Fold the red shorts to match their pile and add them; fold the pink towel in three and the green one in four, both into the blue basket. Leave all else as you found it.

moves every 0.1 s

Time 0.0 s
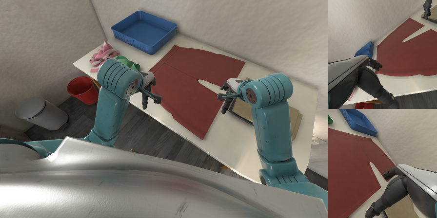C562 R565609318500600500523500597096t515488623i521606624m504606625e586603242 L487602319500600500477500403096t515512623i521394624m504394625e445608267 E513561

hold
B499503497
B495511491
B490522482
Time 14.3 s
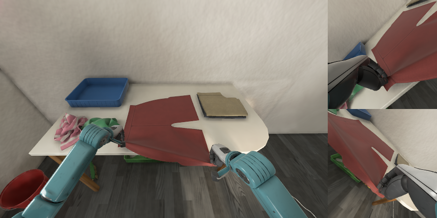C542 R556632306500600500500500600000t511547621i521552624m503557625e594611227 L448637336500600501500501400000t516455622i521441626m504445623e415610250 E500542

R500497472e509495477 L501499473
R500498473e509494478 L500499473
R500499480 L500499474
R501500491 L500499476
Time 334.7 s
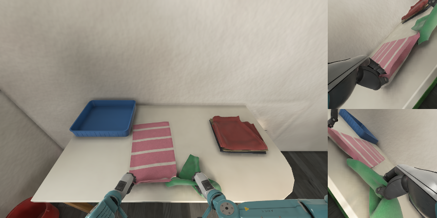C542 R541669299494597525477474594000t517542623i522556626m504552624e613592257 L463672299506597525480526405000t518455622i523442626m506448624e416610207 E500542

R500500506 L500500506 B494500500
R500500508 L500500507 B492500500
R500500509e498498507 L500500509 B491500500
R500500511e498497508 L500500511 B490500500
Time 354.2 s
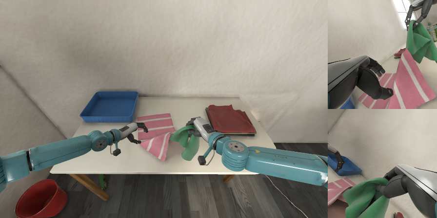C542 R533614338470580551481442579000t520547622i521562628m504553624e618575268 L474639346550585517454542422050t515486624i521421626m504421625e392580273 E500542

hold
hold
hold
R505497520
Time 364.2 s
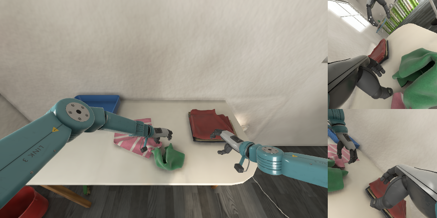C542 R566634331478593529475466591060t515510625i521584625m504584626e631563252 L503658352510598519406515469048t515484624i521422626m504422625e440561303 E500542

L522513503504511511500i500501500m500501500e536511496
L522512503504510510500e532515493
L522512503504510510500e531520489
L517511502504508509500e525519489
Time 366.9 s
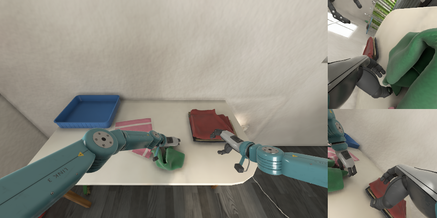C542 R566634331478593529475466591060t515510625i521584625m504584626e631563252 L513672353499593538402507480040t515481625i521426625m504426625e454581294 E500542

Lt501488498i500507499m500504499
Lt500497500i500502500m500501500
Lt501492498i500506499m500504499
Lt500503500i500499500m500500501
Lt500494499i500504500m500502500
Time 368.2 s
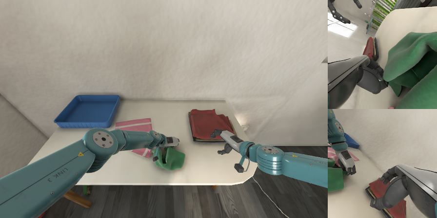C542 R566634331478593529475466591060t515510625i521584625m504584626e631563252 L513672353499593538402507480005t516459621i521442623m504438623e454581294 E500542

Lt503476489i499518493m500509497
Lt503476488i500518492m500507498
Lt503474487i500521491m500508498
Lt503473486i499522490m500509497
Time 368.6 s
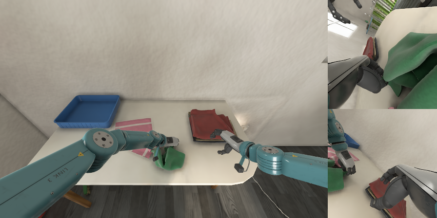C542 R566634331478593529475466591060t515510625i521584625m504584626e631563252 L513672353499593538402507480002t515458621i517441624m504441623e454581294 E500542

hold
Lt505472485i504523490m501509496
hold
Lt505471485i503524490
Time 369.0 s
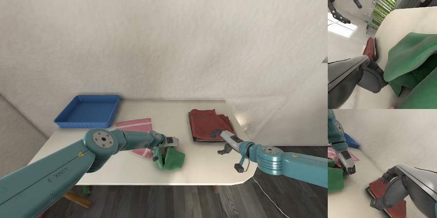C542 R566634331478593529475466591060t515510625i521584625m504584626e631563252 L513672353499593538402507480002t516458621i519442624m504442623e454581294 E500542

Li501524489m500510496
hold
Lt504470483i500525488
Lm501511495
Lt504469483
L500493501
L498481504
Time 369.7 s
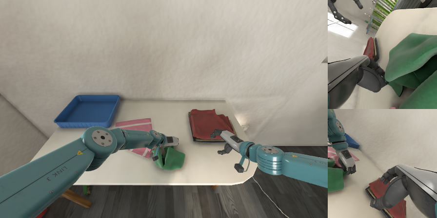C542 R566634331478593529475466591060t515510625i521584625m504584626e631563252 L514670353499593538402507480002t517458622i520442625m504442624e454580294 E500542

L496472505i499526488
L494469504m501511495
R500500500500499501500t500501500i500499500m500499500 L492469502500498498500
R500500500501497502500 L490469500499494495500m501512495
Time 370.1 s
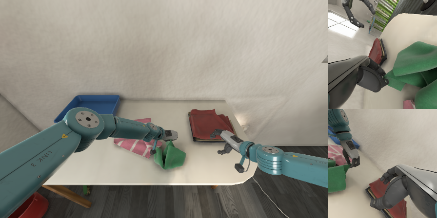C542 R566634331476593529474465590059t515510625i521584625m504584626e631563252 L511657355500593538403509478002t517459622i521443625m504442624e446567301 E500542

R499499500501495503500t500503499i500498500 L487468498498491492500t503468482
R497498499501494504500t500507499i499496500m500498499 L484467497498490491500i498526487
R496498500501494504500t500501500i500499500m500499499 L481467496499490491500t504467482
R495498499501494504500i500499500m500498500 L480467496499490491500m500512494
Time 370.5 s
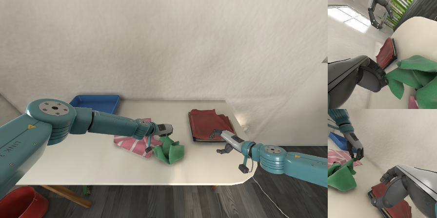C542 R565633330469591528469463587054t515514624i521581625m504582625e631563251 L504643353506593536409520463002t517459623i521443625m505442625e430561302 E500542

R494497500502495504500t500499500i500499500m500498500 L479467495499491491500
R494498499501495504500 L478467495499491491500t504467482
R493498499501494504500t500502500m500499500 L479467494499490491500
R494497499501494504500t500507500i500495500m500498500 L480467494498490491500e469489489
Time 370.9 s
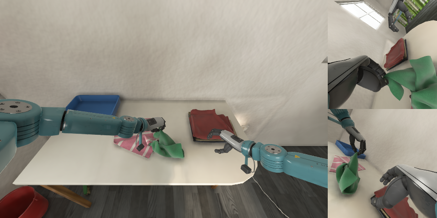C542 R562632330462588527464459584052t515514624i521580625m504580625e631565250 L495629351513592536419531451002t516459623i521443625m504442625e413557298 E500542

R494498499501494503500t500502500i500498500m500499500 L482467494499491491500e471490488
R493498499501494503500t500499500i501500500 L484466494501491491500e471495485
R491498499501495503500i500502500 L486467493502491491500e472499483
R490498498501495503500 L486466493503491490500e475500483
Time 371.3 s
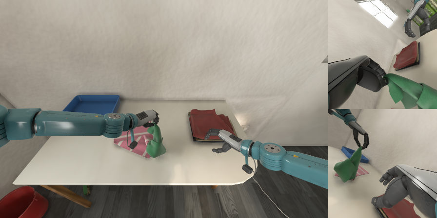C542 R558631329456586525459456580050t515515624i521579625m504579625e630568249 L489615348520589540431542441002t515459623i521443625m504442625e401554292 E500542

R490498498501494503500 L487466492503491490500m501513493e477500483
R490498498501494503500 L487466492503491490500e479499483
R489497498501494503500 L488466492503491491500i498527487
R488498498501494503500 L488466492503491491500
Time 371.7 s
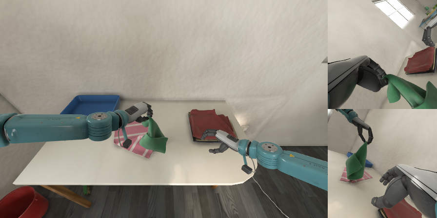C542 R554630328450584522454453576050t515514624i521579625m504579625e629572249 L484600345527584547446553435002t515458623i521443626m504441625e391554285 E500542

R487498498501494504500 L489465492503492491500
R486498497501494504500 L490465492503492490500m500514493
R489498498501496502500 L492473493503493492500
L496487496t506467481
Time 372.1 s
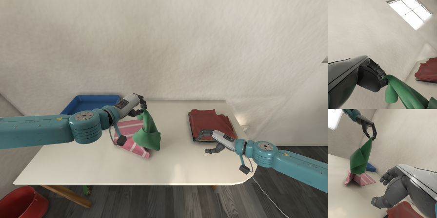C542 R548629328445582519451450571050t515514624i521579625m504579625e627575250 L480587342531579553460562432001t514458623i520443626m503441626e386553279 E500542

hold
hold
R500500500
L500500500
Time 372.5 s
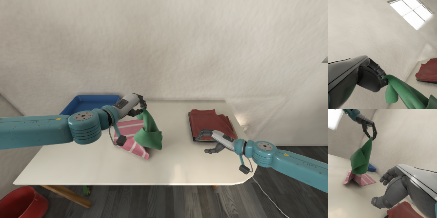C542 R548629327445582519451450572050t515514624i521579625m504579625e627575250 L480587342531579553460562432001t514458622i520443626m503441626e386553279 E500542

hold
hold
hold
hold
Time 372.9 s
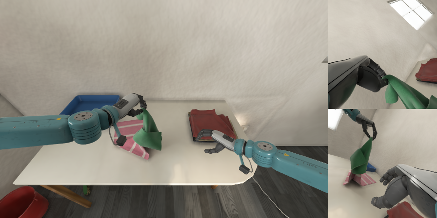C542 R548629327445582519451450572050t515514624i521579625m504579625e627575250 L480587342531579553460562432001t514458622i520443626m503441626e386553279 E500542

hold
hold
hold
hold
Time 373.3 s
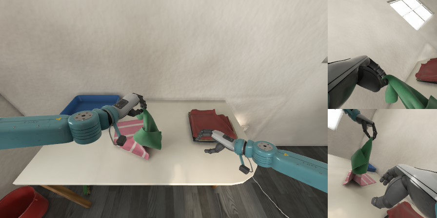C542 R548629327445582519451450572050t515514624i521579625m504579625e627575250 L480587342531579553460562432001t514458622i520443626m503441626e386553279 E500542

hold
hold
hold
hold
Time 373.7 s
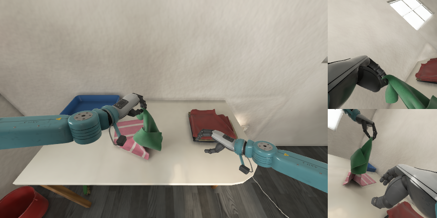C542 R548629327445582519451450572050t515514624i521579625m504579625e627575250 L480587342531579553460562432001t514458622i520443626m503441626e386553279 E500542

hold
hold
hold
hold
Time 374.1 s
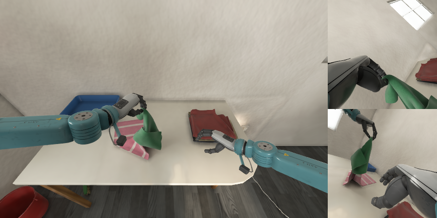C542 R548629327445582519451450572050t515514624i521579625m504579625e627575250 L480587342531579553460562432001t514458622i520443626m503441626e386553279 E500542

hold
hold
hold
hold
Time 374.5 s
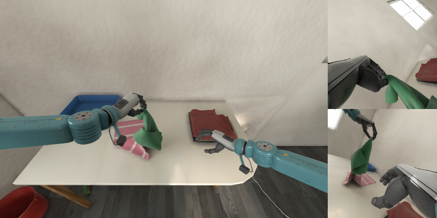C542 R548629327445582519451450572050t515514624i521579625m504579625e627575250 L480587342531579553460562432001t514458622i520443626m503441626e386553279 E500542

hold
hold
hold
hold
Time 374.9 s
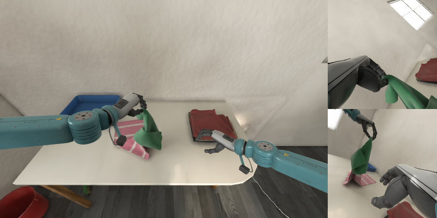C542 R548629327445582519451450572050t515514624i521579625m504579625e627575250 L480587342531579553460562432001t514458622i520443626m503441626e386553279 E500542

hold
hold
hold
hold
hold
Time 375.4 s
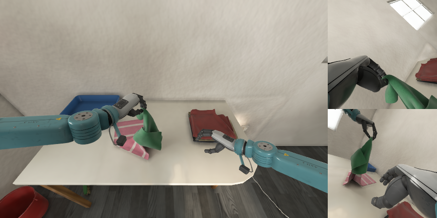C542 R548629327445582519451450572050t515514624i521579625m504579625e627575250 L480587342531579553460562432001t514458622i520443626m503441626e386553279 E500542

hold
hold
hold
hold
hold
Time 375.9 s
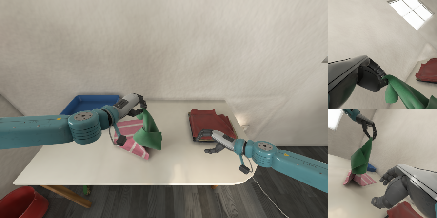C542 R548629327445582519451450572050t515514624i521579625m504579625e627575250 L480587342531579553460562432001t514458622i520443626m503441626e386553279 E500542

hold
hold
R495501503496502504500 L499499501500506501500
R490502505492504508500 L498498501500513501500e492488493
R488503506490505509500 L497497501501516501500
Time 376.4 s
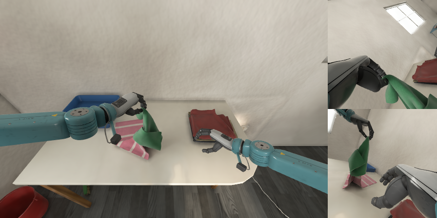C542 R545630329440579515457452577050t515514624i521579625m504579625e626576251 L480586343536579550451561438001t514458622i520443626m503441625e384551278 E500542

R488503506489506508500 L497496501501516502500
R488502506489506508500 L498496501501516502500
R487502506489505509500 L498497501501516502500
R488503506489505509500 L498498501501516501500i499527486
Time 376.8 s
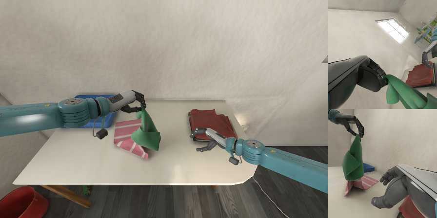C542 R540630331431572508469461587050t515514624i521579625m504579625e623578256 L479585343545579542437561452001t515458623i520443626m503442625e382546275 E500542

R488503506490506509500 L498497501501516501500
R488503505490506509500 L498497501501516502500
R488503505489505509500 L498497501501516502500
R488503506489505509500 L498497501501516502500
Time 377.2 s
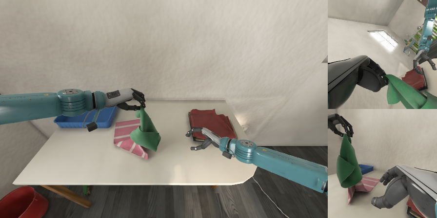C542 R534631333423563503481472594050t515514624i521579625m504579625e620580259 L478584343551580532426560469001t515459623i521443626m503442625e383540277 E500542

R488503506490506508500 L498497501500516502500
R488503505490506508500 L499497501500516502500
R488503505490506509500 L499497501501516502500
R488503506489506509500 L498497501501515502500
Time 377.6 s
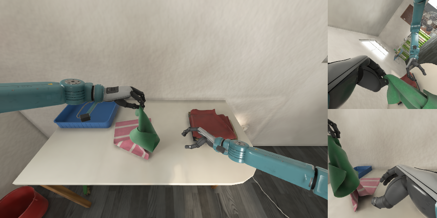C542 R529632335415553501492485599050t515514624i521579625m504579625e617584262 L478583343555581520419558488001t516459623i521443626m503442625e387536281 E500542

R487503505489505509500 L498498501501515502500
R487503505490505509500 L499497501501516502500
R489504505490505508500 L499497501501515501500
R493502503 L500498501500509501500
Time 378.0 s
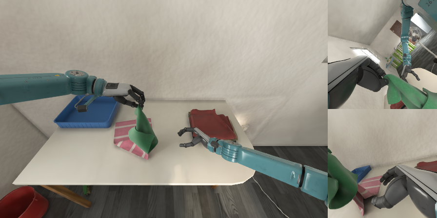C542 R524633338410543500500500600050t515514624i521579625m504579625e613586264 L477582343557582510418556507001t517459623i521443626m503443625e392535286 E500542

R497500501498501501500 L500500500
L500500500500501500500
hold
hold
